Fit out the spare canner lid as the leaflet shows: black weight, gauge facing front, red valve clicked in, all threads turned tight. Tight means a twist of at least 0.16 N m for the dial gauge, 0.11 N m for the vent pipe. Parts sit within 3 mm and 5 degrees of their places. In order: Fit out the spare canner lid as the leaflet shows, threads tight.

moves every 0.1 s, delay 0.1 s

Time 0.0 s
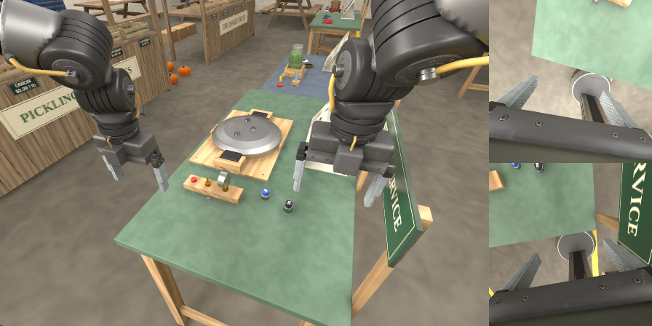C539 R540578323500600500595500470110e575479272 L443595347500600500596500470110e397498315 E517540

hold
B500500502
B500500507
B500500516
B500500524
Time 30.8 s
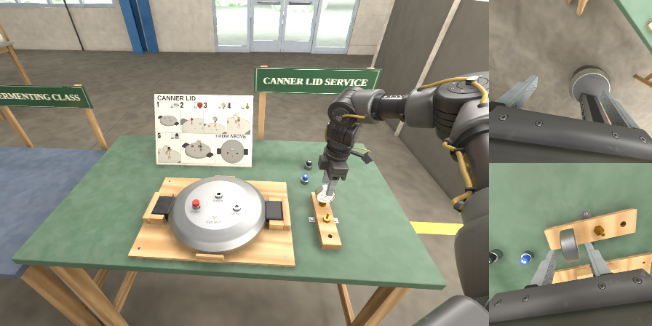C538 R570639393500600499494499400048e599544345 L378596276500600500590500543110e366498220 E475538

R500518500
R500513500
R500508500
hold
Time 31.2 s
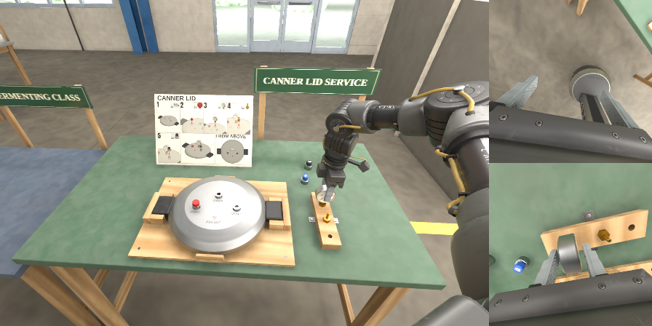C538 R570646393500600500494500400042e598548347 L378596276500600500590500543110e366498220 E475538

hold
R500499499500500500460
R500499500500500500460
R500499500500500500460
R500500500500500500462
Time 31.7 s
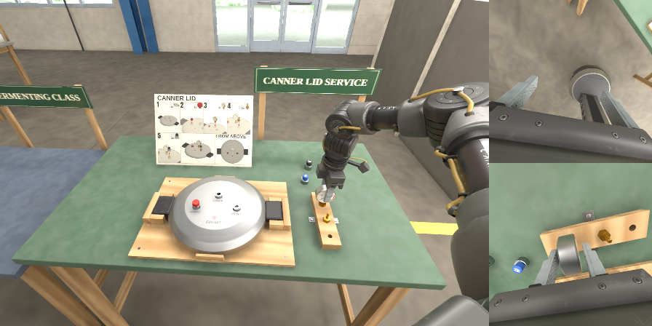C538 R570646393500600500494500400038e598548347 L378596276500600500590500543110e366498221 E475538

hold
hold
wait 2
R500492500
R500483500
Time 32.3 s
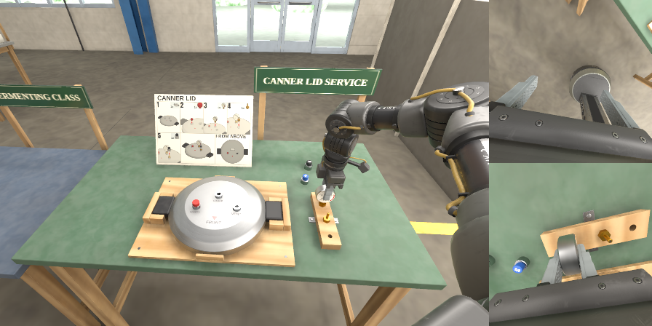C538 R570646393500600500494500400025e598548346 L378596276500600500590500543110e366498221 E475538

R499471500
R495464499
R480458500
R463457500
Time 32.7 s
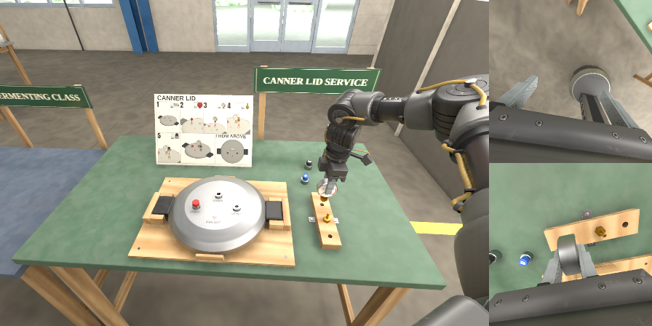C538 R570637393500600500494500400025e600544345 L378596276500600500590500543110e366498220 E475538

R445465501
R436476500
R430488500
R429494500
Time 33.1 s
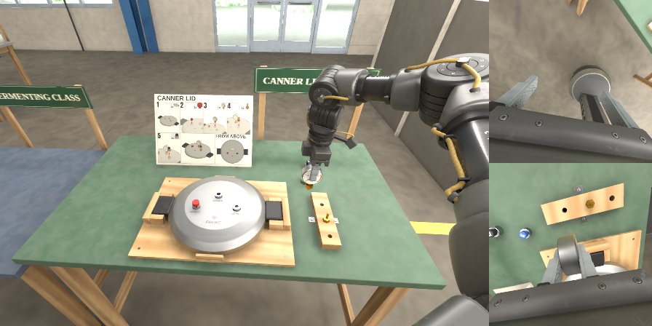C538 R549623393500600500494500400025e584536350 L378596276500600500590500543110e366498221 E475538

R429498500
R428499500e439499508
R429500500e437500504
R429500500
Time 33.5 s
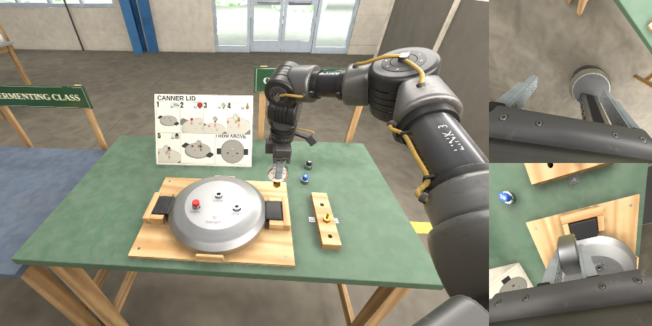C538 R525622393500600499494499400025e567536353 L378596276500600500590500543110e366498220 E475538

R429500500
R432500501
R440502501
R449505500
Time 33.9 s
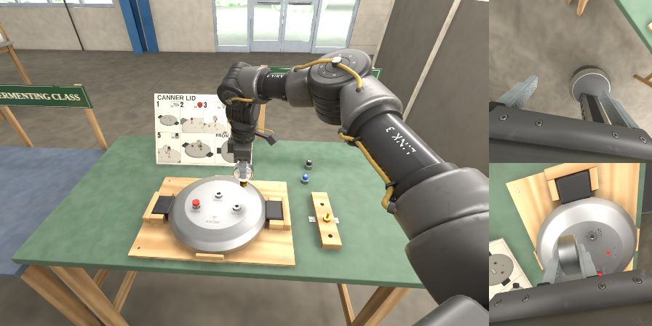C538 R495622393500600499494499400025e534539350 L378596276500600500590500543110e366498220 E475538

R461508500
R472509500
R485506501
hold
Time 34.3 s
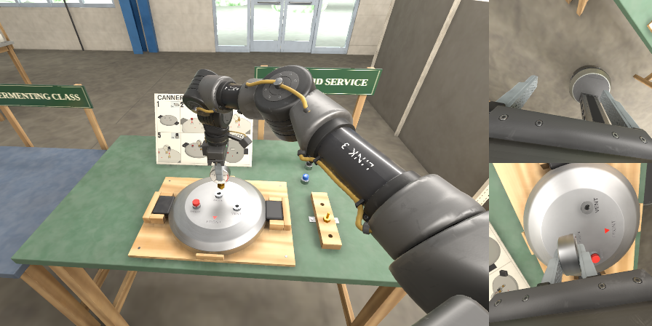C538 R482625393500600499494499400025e520543346 L378596276500600500590500543110e366498220 E475538

hold
hold
hold
hold
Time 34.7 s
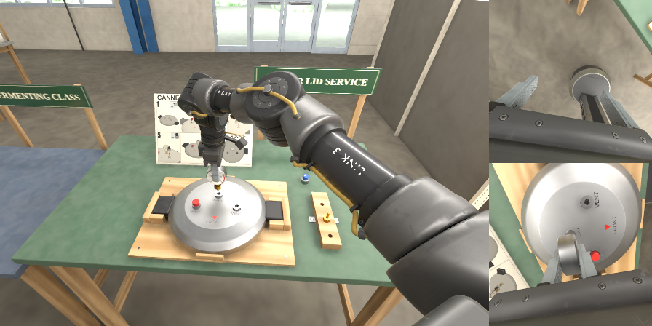C538 R480625393500600500494500400025e517544345 L378596276500600500590500543110e366498220 E475538

R500505499500503500500
R500510499500506500500
R501513499
R500511500
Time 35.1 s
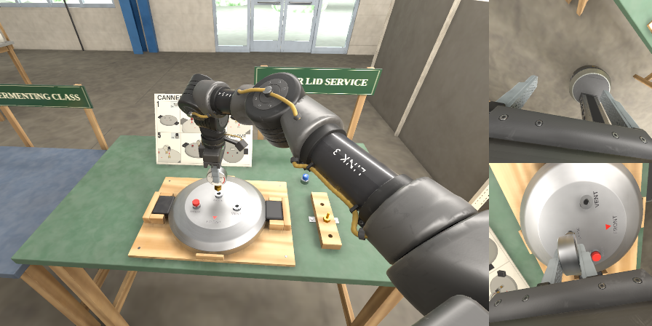C538 R480627393500600500490500400025e518545345 L378596276500600500590500543110e366498220 E475538

R500509500
R500507500
hold
R500502499500502500500
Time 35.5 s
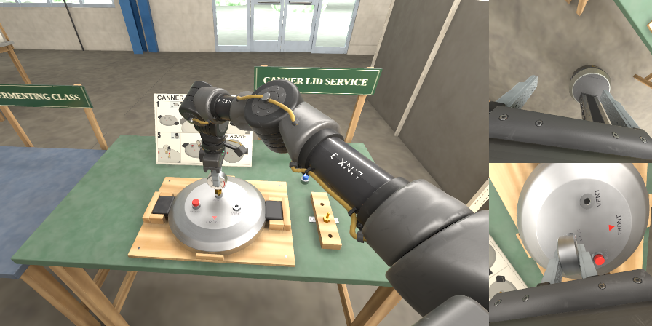C538 R480631393500600500489500401025e517548345 L378596276500600500590500543110e366498220 E475538

R500502499500508500500
R500501499500514501500
R500500499500512501500
R500498499
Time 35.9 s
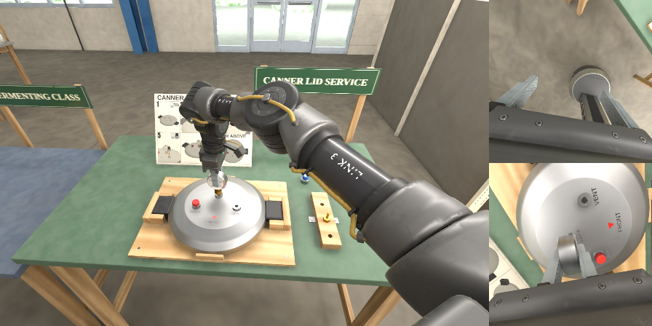C538 R480631393500600500480500402025e517548345 L378596276500600500590500543110e366498220 E475538

R500497499500502500500
hold
hold
hold
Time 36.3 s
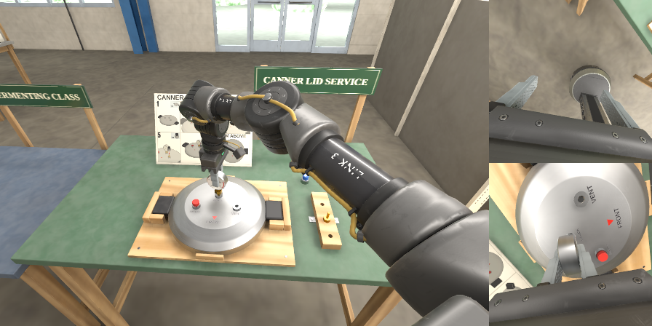C538 R480631393500600500474500403025e517548345 L378596276500600500590500543110e366498220 E475538

R500499499500524501500e503499501
R500500499500549501500e502500501
R500500499500565500500e500499501
R500500500500567500500e501498501
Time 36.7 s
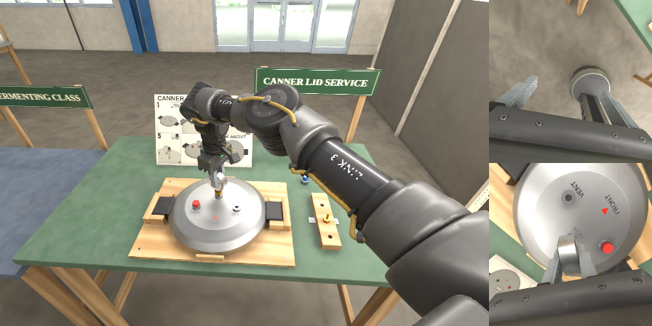C538 R480632393500600500439500420025e517550345 L378597276500600500590500543110e366499221 E475538

R500500500500568500500
R501500500500567500500e502499501
R501500500500567500500e503497502
R501500500500567500500
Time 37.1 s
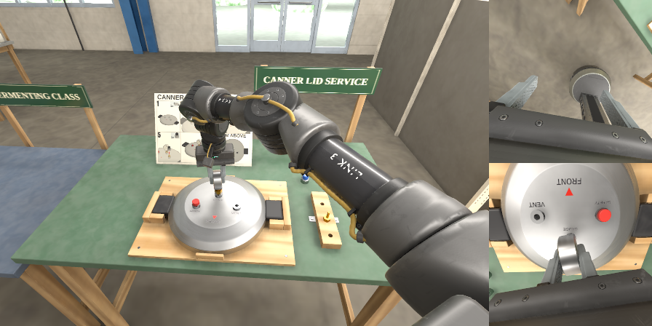C538 R480631393500600500400500497025e517549345 L378595276500600500590500543110e366498220 E475538

R501500500500567500500e501501501
R501500500500567500500e501501500
R501500500500567500500e502499501
R502500500500567500500e501501500
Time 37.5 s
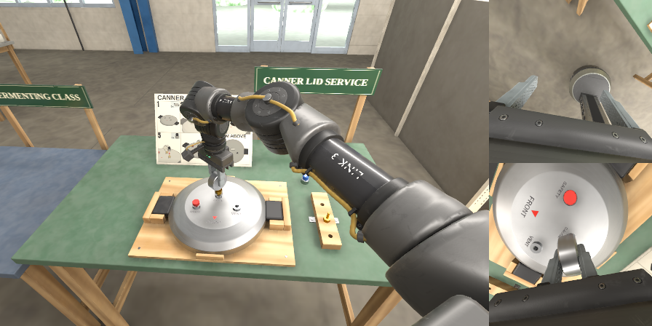C538 R480631393500600500434500575025e518549346 L378596276500600500590500543110e366498220 E475538

R502500500500567500500e501501500
R502500500500568500500e501500500
R502500499500567500500e502500500
R502500499500567500500e501499500 Le501502498
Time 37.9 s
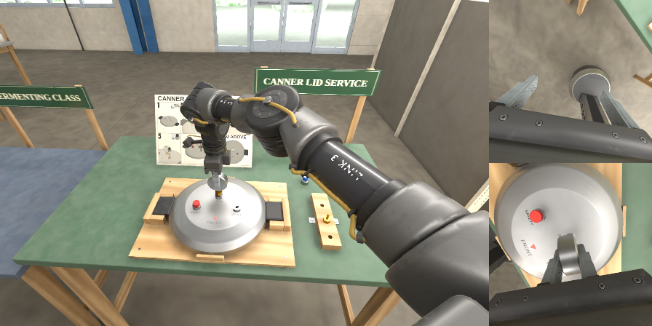C538 R480632393500600500516500599025e518550345 L378597276500600500590500543110e366499221 E475538

R502500499500568500500e502500500
R502500499500567500500e501501500
R501500499500568500500e499500500 Le501500499
R501500499500565500500
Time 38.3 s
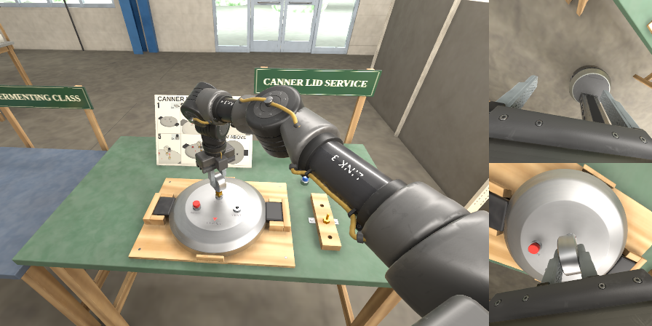C538 R480633393500600500587500550025e518551346 L378597276500600500590500543110e366499221 E475538

R501500499500552500500
R501500499499537500540
R500500499499520500540e496501499
R500500499500508500540
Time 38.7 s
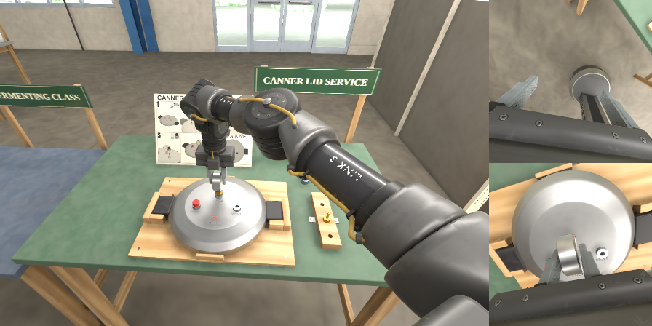C538 R480631393500600500599500486045e516551345 L378596276500600500590500543110e366498220 E475538

R500500499500501500533
hold
hold
R500500500500496500500
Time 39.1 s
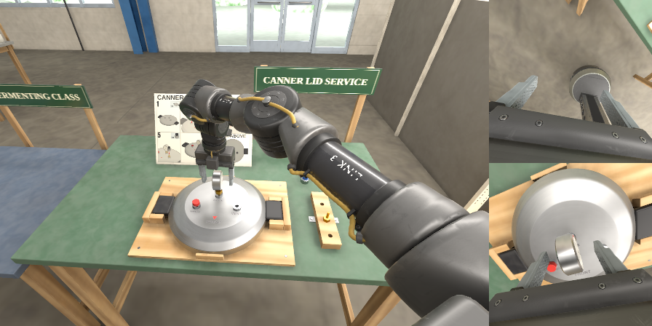C538 R480631393500600500599500485078e517550345 L378595276500600500590500543110e366498220 E475538

R500499500500475500500
R500499500500451500500
R500499500500436500500
R500500500500433500500
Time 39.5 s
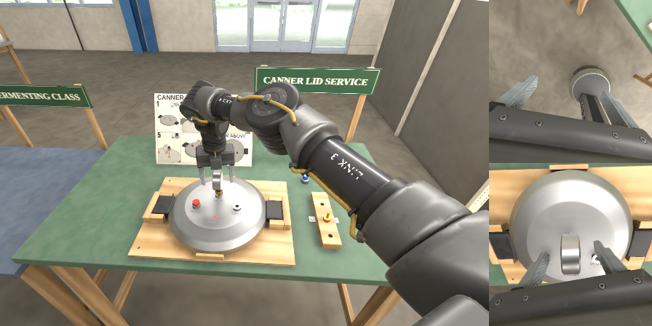C538 R480631393500600500593500536078e518548346 L378595276500600500590500543110e366498220 E475538

R500500500500432500500
R501500500500433500500e504492502
R501500499500433500500e502498501
R500500500500432500500e501499501
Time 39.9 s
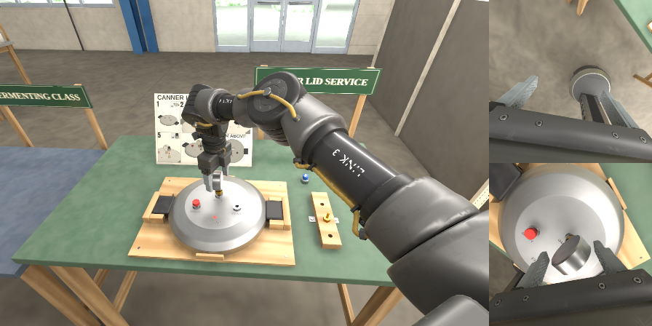C538 R480631393500600500541500591078e519545346 L378596276500600500590500543110e366498220 E475538

R500500500500432500500e500500500
R500499500500432500500e500499500
R500499500500432500500e500499500
R500500500500432500500e500501501
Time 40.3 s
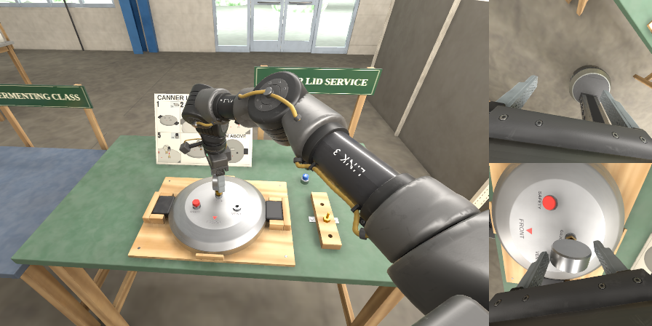C538 R480631393500600500454500589078e519545346 L378596276500600500590500543110e366499220 E475538

R500500500500433500500e500502501
R500500500500432500500e500500500
R500500500500432500500e500499500
R500500500500432500500e500499500
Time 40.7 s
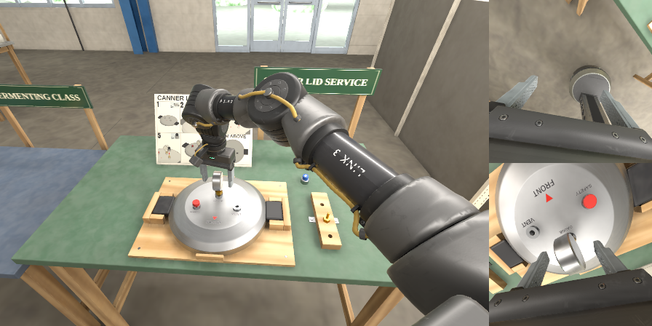C538 R480631393500600500402500519078e519545346 L378596276500600500590500543110e366498220 E475538

R500500500500433500500e500502501
R500500500500432500500e500499500
R500500500500432500500e500500500
R500499500500433500500e500500500
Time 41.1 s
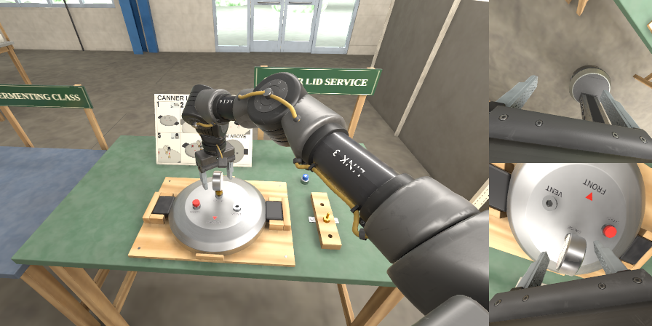C538 R480631393500600500431500427078e519544346 L378596276500600500590500543110e366498220 E475538

R500500500500444500500
R501500500500459500460e500502500
R500500500500477500460
R500500499500491500460
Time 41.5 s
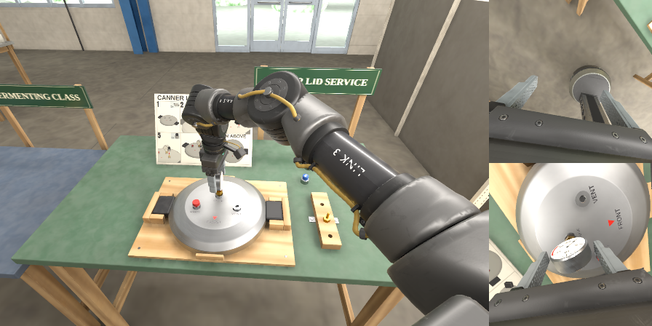C538 R480631393500600500481500402074e519545346 L378596276500600500590500543110e366498220 E475538

R500500500500498500460
R501500501500500500490
R501500500500500500490
R500500501500504500490
R500500501500525500500
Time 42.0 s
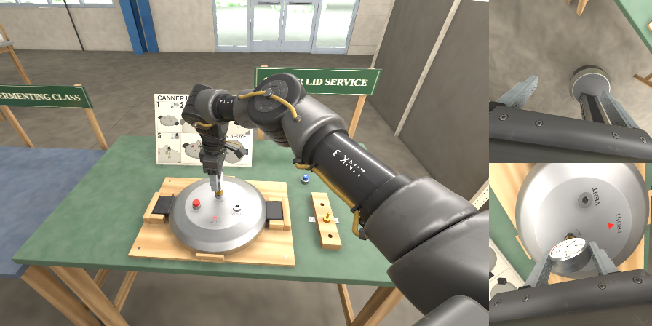C537 R480631393500600500485500401063e519545346 L378596276500600500590500543110e366498221 E475538

R500500501500549500500
R500500501500564500500
R501500500500568500500e499507500
R501500500500569500500e501501500
